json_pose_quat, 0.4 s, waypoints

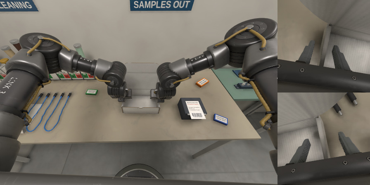R 552 -101 57, 47 1 -88, 1 -100 0, 70. L 551 110 54, 47 0 -88, 1 -100 0, 45. Base. Head 2 49. Camera 131 3 593, 65 2 -76, 4 -100 0
{"right": {"position": [0.552, -0.101, 0.057], "rotation": [0.002, -0.970, -0.005, -0.243], "gripper": 0.070}, "left": {"position": [0.551, 0.110, 0.054], "rotation": [0.000, 0.970, 0.007, 0.241], "gripper": 0.045}, "base": [0.000, 0.000, 0.000], "head": [0.036, 0.862]}

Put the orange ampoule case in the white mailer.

{"right": {"position": [0.557, -0.176, 0.096], "rotation": [-0.018, -0.970, 0.091, -0.225]}, "left": {"position": [0.515, 0.163, 0.120], "rotation": [0.070, 0.970, 0.121, 0.198]}}
